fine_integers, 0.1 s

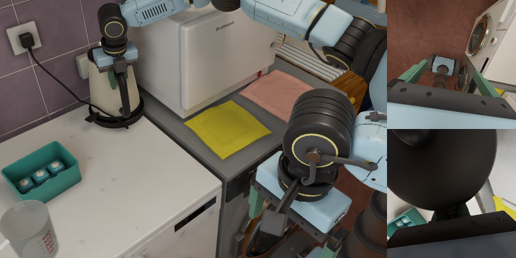R 353 -729 161, -3 -14 -99, -97 24 0, 24. L 486 -36 326, 0 0 -100, 0 -100 0, 110. Camera 792 105 812, -49 -56 -67, -76 66 1
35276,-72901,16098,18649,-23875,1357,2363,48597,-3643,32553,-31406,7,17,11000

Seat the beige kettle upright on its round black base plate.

35283,-72874,15794,18540,-23724,1565,47,48534,-3507,32593,-31418,6,7,11000
